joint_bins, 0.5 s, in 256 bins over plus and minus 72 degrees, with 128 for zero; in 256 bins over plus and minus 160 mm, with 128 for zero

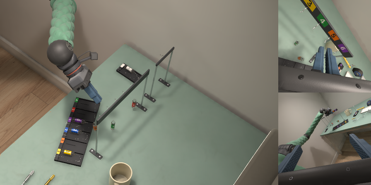R joints 38 45 -17 131 -58 56 -4, 551 -111 399, -6 100 -7, 90 2 -43, 110. L joints -34 72 51 103 -142 76 -91, 585 948 239, 44 63 -64, 88 -15 46, 6. Torso joints 570. Camera 1510 917 1555, -59 11 -80, 4 99 11

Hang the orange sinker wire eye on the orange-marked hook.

128 128 128 128 128 128 128 255 121 127 133 125 126 114 86 16 128
